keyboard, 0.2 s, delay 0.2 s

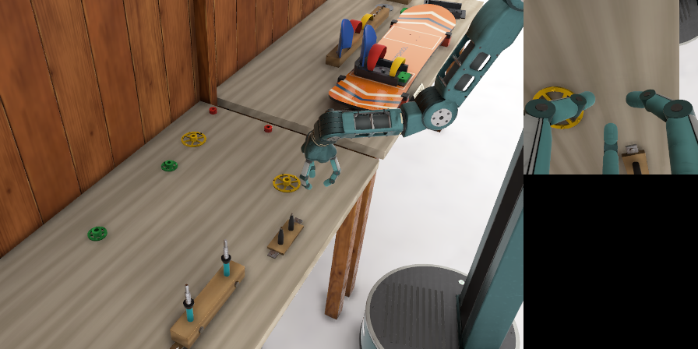R 173 1005 1203, 0 100 -2, 27 -2 -96, 45, tips 0 -31 152, 26 15 152, -27 15 153. Base. Camera 1855, 1 63 77, 100 -1 0

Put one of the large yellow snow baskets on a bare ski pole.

> a18 r5 w8 q10
